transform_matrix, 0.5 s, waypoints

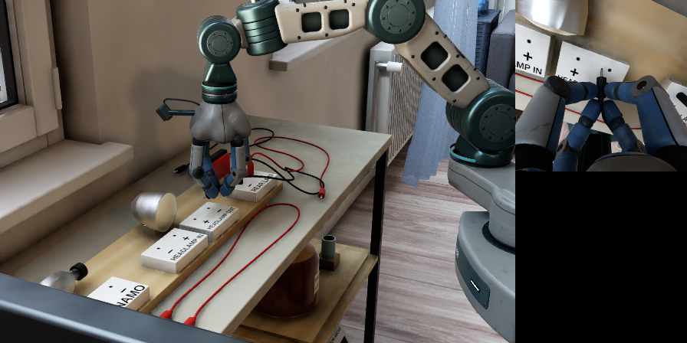R 580 -101 91, 0 0 -100, -76 -65 0, 12, tips 0 -19 158, 19 0 157, 0 13 155, -11 0 155. Base. Camera 517 1042 576, 0 -93 -37, -100 0 0
matrix: 0.653 -0.757 0.000 0.580 -0.757 -0.653 0.002 -0.101 -0.002 -0.001 -1.000 0.091; gripper: 0.012; thumb: 0.000 -0.019 0.158; index: 0.019 0.000 0.157; middle: 0.000 0.013 0.155; ring: -0.011 0.000 0.155
base: 0.000 0.000 0.000

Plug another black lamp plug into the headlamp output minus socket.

matrix: 0.630 -0.734 -0.254 0.579 -0.755 -0.655 0.022 -0.113 -0.182 0.178 -0.967 0.088; gripper: 0.000; thumb: 0.000 -0.013 0.155; index: 0.011 0.000 0.154; middle: 0.000 0.011 0.154; ring: -0.010 0.000 0.154
